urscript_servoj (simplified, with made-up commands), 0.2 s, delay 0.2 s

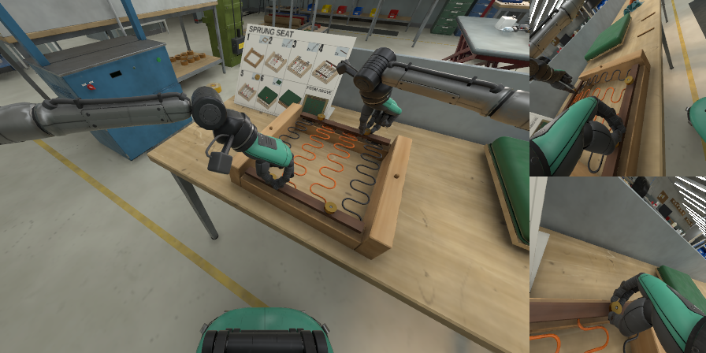R joints 104 43 -94 80 53 -94 99, 648 -321 81, 1 -3 -100, 45 -89 3, 15, tips 16 32 124, 24 62 125, 5 64 125, -10 43 56, -22 42 51. L joints 105 41 -96 114 101 -47 -17, 433 -24 80, 0 -4 -100, -10 99 -4, 0, tips 12 -46 120, 22 -49 122, 8 -52 122, -10 -43 56, -22 -42 51. Torso joints 176. Base. Head 0 38. Camera 177 0 414, 64 0 -77, 0 -100 0
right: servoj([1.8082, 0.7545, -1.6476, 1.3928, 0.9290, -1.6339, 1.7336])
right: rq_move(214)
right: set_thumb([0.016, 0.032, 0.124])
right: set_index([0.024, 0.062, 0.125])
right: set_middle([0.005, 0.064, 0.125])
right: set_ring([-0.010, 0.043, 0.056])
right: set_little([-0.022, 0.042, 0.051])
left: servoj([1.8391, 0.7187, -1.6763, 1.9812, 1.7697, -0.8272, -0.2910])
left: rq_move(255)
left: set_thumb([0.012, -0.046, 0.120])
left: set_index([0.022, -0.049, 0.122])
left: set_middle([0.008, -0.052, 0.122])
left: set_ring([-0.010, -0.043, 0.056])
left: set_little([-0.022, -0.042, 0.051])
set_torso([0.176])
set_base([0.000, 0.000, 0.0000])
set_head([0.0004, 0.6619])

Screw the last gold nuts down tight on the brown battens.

right: servoj([1.8004, 0.7121, -1.6385, 1.3298, 0.9364, -1.6847, 1.7916])
right: rq_move(254)
right: set_thumb([0.025, 0.063, 0.110])
right: set_index([0.021, 0.045, 0.119])
right: set_middle([0.005, 0.048, 0.118])
right: set_ring([-0.011, 0.042, 0.056])
left: servoj([1.8381, 0.7170, -1.6761, 1.9783, 1.7714, -0.8282, -0.2916])
left: rq_move(238)
left: set_thumb([0.015, -0.035, 0.124])
left: set_index([0.024, -0.059, 0.125])
left: set_middle([0.006, -0.058, 0.125])
left: set_ring([-0.010, -0.041, 0.064])
left: set_little([-0.021, -0.040, 0.058])
set_base([0.000, 0.000, 0.0002])
